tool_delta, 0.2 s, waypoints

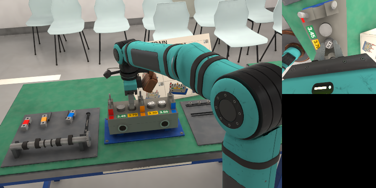R -67 587 872, 0 100 0, -11 0 99, 28. Camera 1500, -3 53 85, 100 5 0

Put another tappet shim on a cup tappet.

R500500501500500500515
